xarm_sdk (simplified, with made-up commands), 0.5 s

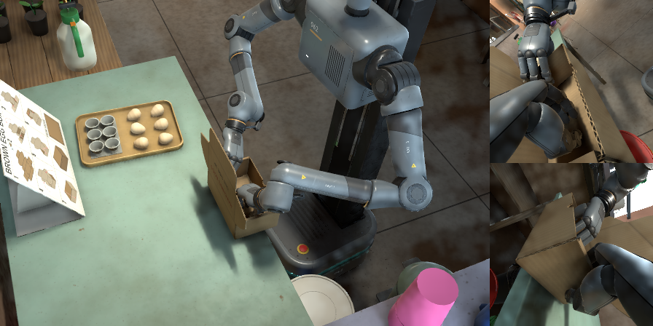R 471 20 819, 59 7 -80, 26 92 28, 4, tips 13 41 121, 25 58 123, 6 64 124, -15 70 122. L 459 168 799, 13 -4 -99, -2 100 -4, 20, tips 17 -32 121, 25 -68 123, 6 -70 124, -15 -71 121. Base. Camera 963 913 2080, -35 -54 -76, -87 49 4
right.set_servo_cartesian([470.8, 19.8, 819.0, 160.9, 32.1, 153.7])
right.set_gripper_position(32)
right.move_thumb(13.3, 40.7, 120.9)
right.move_index(24.5, 58.0, 122.6)
right.move_middle(5.6, 63.7, 124.2)
right.move_ring(-14.6, 70.0, 122.0)
left.set_servo_cartesian([458.8, 168.2, 798.8, -177.4, 7.7, -178.7])
left.set_gripper_position(179)
left.move_thumb(17.1, -32.0, 120.8)
left.move_index(25.5, -67.8, 123.1)
left.move_middle(5.6, -69.7, 124.4)
left.move_ring(-14.7, -71.2, 121.0)
base.move(0.0, 0.0, 0.0)

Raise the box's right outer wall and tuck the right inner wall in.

right.set_servo_cartesian([472.6, 18.9, 802.9, 166.3, 32.8, 159.0])
right.set_gripper_position(0)
right.move_thumb(18.1, 43.6, 120.3)
right.move_index(24.7, 60.6, 123.3)
right.move_middle(5.6, 58.9, 122.4)
right.move_ring(-14.6, 64.0, 120.0)
left.set_servo_cartesian([457.5, 173.2, 781.1, -178.3, 7.2, -178.9])
left.set_gripper_position(260)
left.move_thumb(17.1, -25.0, 122.8)
left.move_index(25.4, -70.1, 124.0)
left.move_middle(5.6, -70.6, 124.4)
left.move_ring(-14.5, -71.4, 121.2)
base.move(0.1, 0.0, -0.1)
